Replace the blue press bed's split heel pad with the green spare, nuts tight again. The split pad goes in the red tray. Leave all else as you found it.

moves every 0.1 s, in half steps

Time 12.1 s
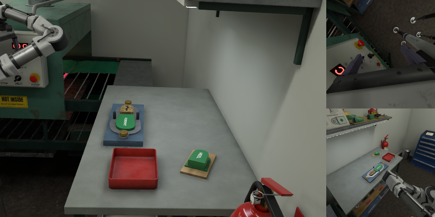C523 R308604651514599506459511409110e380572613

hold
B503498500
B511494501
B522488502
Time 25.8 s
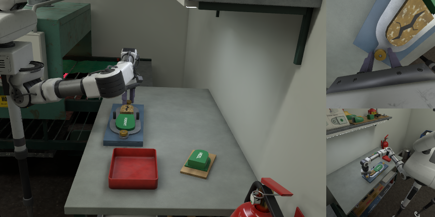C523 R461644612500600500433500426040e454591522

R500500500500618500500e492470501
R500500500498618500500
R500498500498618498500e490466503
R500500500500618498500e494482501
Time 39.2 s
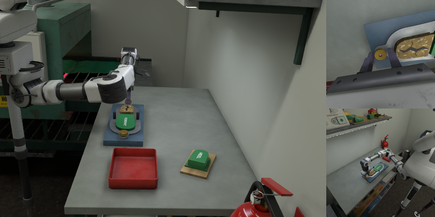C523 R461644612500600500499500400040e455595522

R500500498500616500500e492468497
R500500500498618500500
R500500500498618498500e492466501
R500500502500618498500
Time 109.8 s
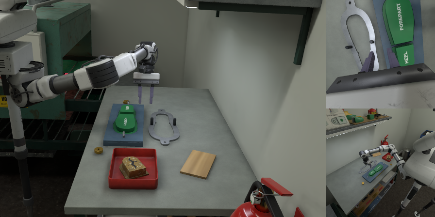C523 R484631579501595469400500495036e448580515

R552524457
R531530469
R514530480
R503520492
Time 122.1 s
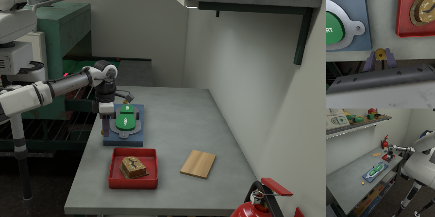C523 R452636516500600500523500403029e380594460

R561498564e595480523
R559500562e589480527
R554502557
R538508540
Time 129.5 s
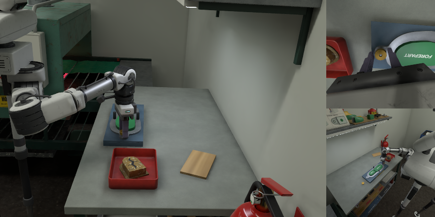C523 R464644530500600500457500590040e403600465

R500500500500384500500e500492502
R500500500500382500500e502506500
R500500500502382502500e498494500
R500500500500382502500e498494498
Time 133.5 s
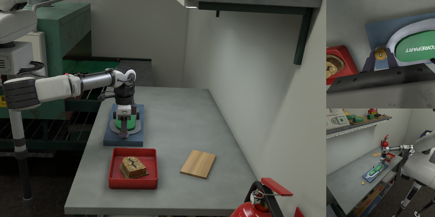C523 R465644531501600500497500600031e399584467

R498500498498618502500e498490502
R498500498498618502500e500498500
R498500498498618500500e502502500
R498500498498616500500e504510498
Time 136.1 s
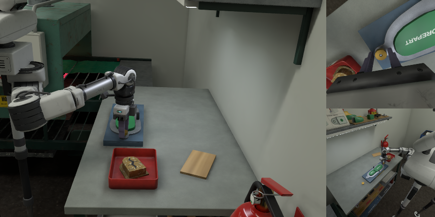C523 R464644530500600500508500600040e403598465

R500500500500382500500
R500500502500384500500e502502500
R500502500500384500500e496486500
R500500500500382500500
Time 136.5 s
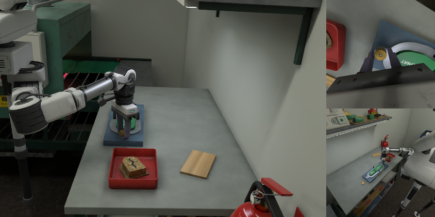C523 R464644530500600500431500573040e403599465

R500500500502382502500e500498500
R500500500502382502500e498492500
R500500498500384500500e500500500
R500500500500382498500e502504502
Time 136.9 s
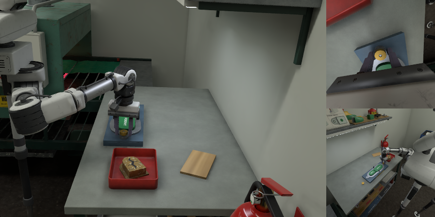C523 R464644530500600500400500498040e404600465

R500500500500382500500e498492500
R500500500500382500500e500500500
R500500500502384500500e504516500
R500500500502384500500e498496500
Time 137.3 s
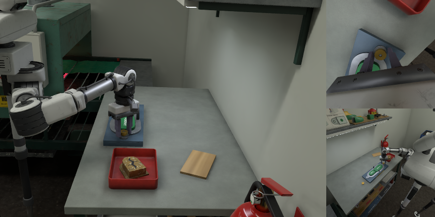C523 R464644530500600500435500424040e404601465

R500500500500382500500e498492500
R500500500500382500500e502506500
R500500502502382500500e498494500
R500500500500408500500e496486500
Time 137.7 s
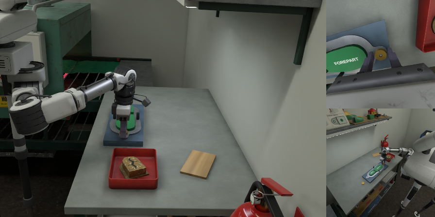C523 R465644530500600500512500401040e404600465

R500500498500452500500
hold
R500500500
R498500500500502500475
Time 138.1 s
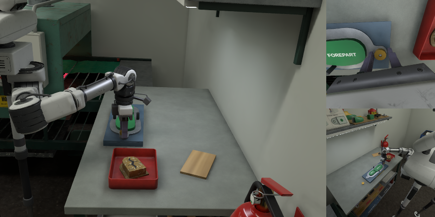C523 R464644530500600500524500403040e403599465

R500500500
R500500500500500500500
hold
hold
hold
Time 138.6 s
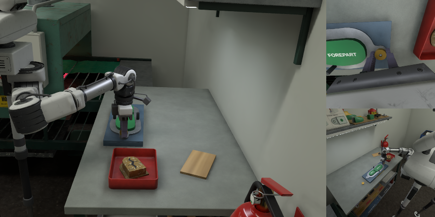C523 R464644530500600500524500403030e403599465

R500500500500526500500
R500500500500570500500e494474503
R500500500498604500500
R500500498498616500500e492464505
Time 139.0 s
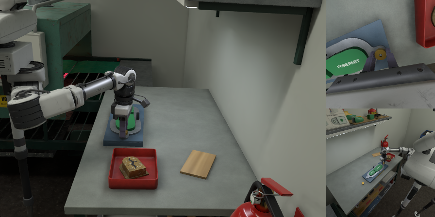C523 R464644531500600500482500402030e402596465

R500500498498616500500e490464505
R500500498498616500500
R500500498498618500500e491456509
R500500498498618502500
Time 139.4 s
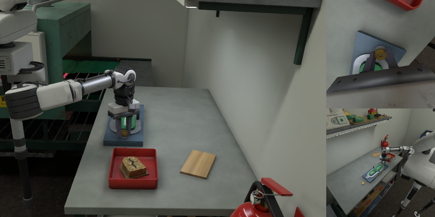C523 R465644531501600501415501447030e400588466

R500500498498618502500e491454511
R500500498498618502500e496482504
R500500498498618502500
R500500498498618500500e500500500
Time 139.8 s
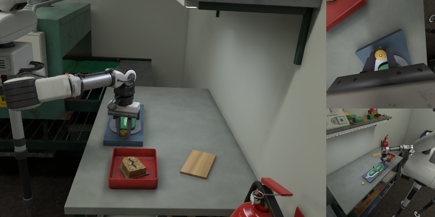C523 R465644531500600500404500528030e399583468

R500500498498618500500e502504498
R500500498498618500500
R500500498500618500500e502504500
R500500498500618500500
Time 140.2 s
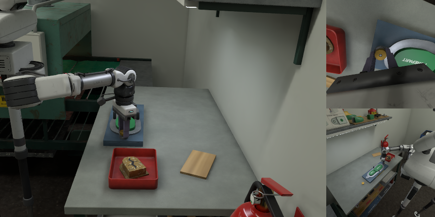C523 R465644531500600500457500590030e399583468

R500500498498616500500e502508498
R498500498498616500500
R498500498498618500500e500500500
R498500498498618500500e502502500
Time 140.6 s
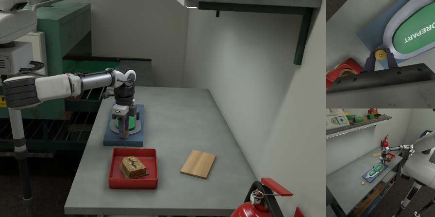C523 R465644531501600500538500593030e399583468

R500500498500618502500
R500500498500618502500e502504500
R500500498498618500500
R498500500498616500500e502504500
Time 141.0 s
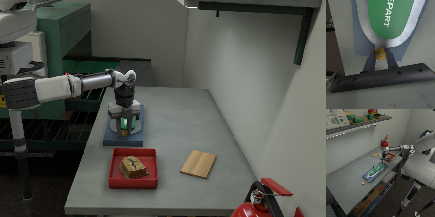C523 R465644530500600501594499534029e399583468

R498500500498592500500e504508500
R498500500498548502500
hold
hold
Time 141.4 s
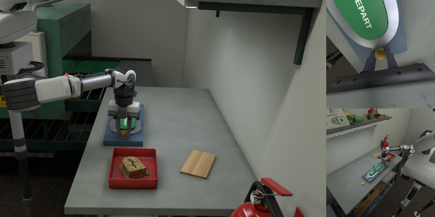C523 R465644530501600500600500492029e399584467

R500500500498500500511
hold
hold
hold
hold
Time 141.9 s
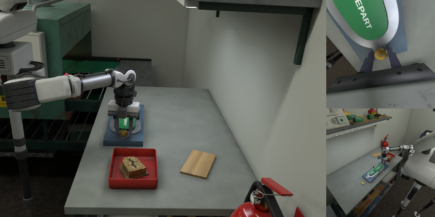C523 R465644530500600500600499492040e399584467

hold
R500500500500492502500
R500500500500454502500
R500500500502412500500
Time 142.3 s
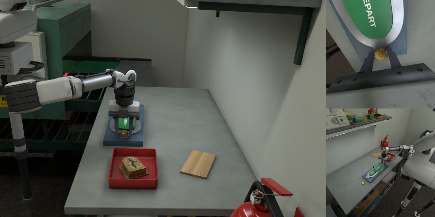C523 R465644530500600500599500514040e400586467

R500500500502388500500e507538491
R500500500502382500500
R500500500500382500500e510532495
R500500500500382500500
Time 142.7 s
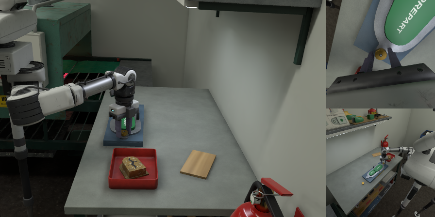C523 R464644530500600500557500582040e402594465

R500500500500382500500e508528497
R500500500500382500500
R500500500500384500500
R500500500502384500500e504510502
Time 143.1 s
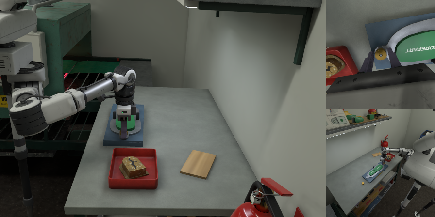C523 R464644530500600500477500597040e404601465

R500502500500382500500e498486502
R500500500500382500500
R500500500500382500500e504508502
R500500500502384502500e498492500
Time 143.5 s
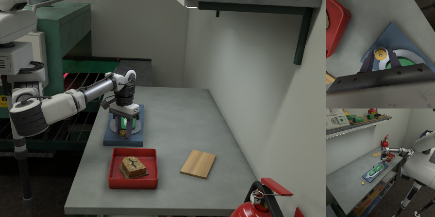C523 R465645530500600500412500547040e404601465

R500500500500384500500e498492500
R500498500500382500500e502504500
R500500500500382500500e498492500
R500500500502382500500e498496500
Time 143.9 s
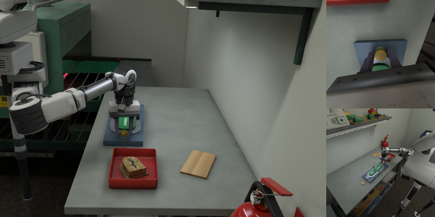C523 R465644530500600500406500467040e404600465

R500500500502382500500
R500500500502382500500e498498500
R500500500500384500500e498490500
R498500500500384500500e502504500
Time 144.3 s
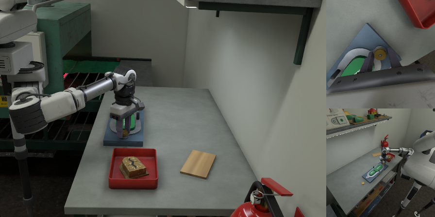C523 R464644530500600500462500408040e403599465

R500502502500382500500e502504500
R502502500500390500500e496490498
R500498498500430500500
R500498500502472500500
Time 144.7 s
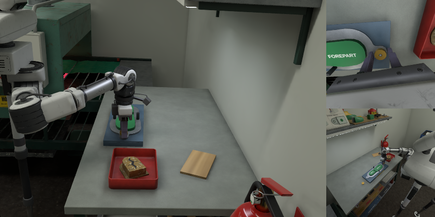C523 R464644530500600500523500403040e403599465

hold
R500500500500500500475
hold
hold
hold
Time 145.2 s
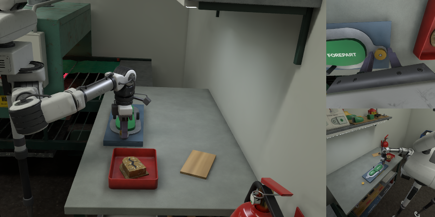C523 R464644530500600500524500403040e403600465

hold
hold
R500500500500508500500
R500500500500546500500e494482501
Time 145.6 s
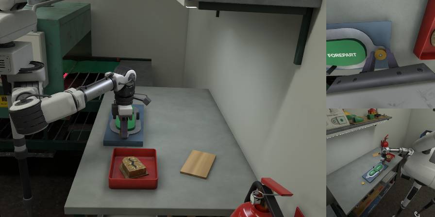C523 R464644530500600500522500402031e403600465

R500500500498588500500
R500500500498612500500e492466503
R500500498498618500500e490460505
R500500498498618500500
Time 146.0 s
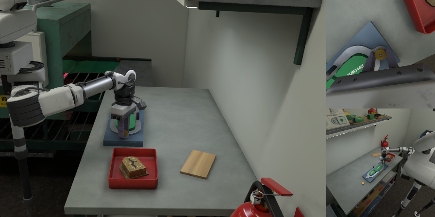C523 R464644531500600501453501412031e402593466

R500500498498618500500e493460509
R500500498498618500500
R500500498498618502500e493456511
R500500498498618502500
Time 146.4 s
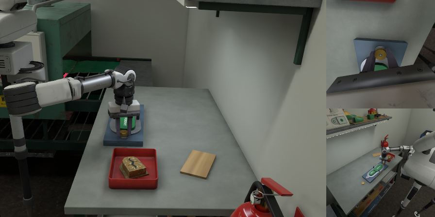C523 R465644531501600501403501476031e399586467

R500500498498618502500e500488504
R500500498498618502500
R500500498498618502500e502498502
R498500498498618502500e502498502
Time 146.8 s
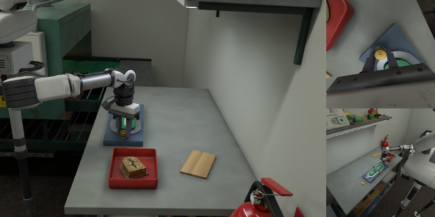C523 R465644531501600500417501556031e399583467

R498500498498614502500
R498500498500594502500e502504500
R498500498500572502500e504512498
R498500498500560502500
